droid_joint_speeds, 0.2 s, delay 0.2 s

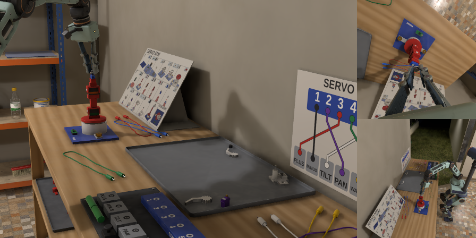R joints -39 37 11 57 -8 70 6, 510 475 273, 21 20 -96, -68 74 0, 18. Torso joints 287. Base. Camera 92 -1302 540, 39 88 -25, 91 -40 1

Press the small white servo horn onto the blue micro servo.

[0.00, 0.03, 0.00, 0.01, 0.00, -0.03, 0.00, 1.00, -0.001, 0.000, 0.000, 0.00]
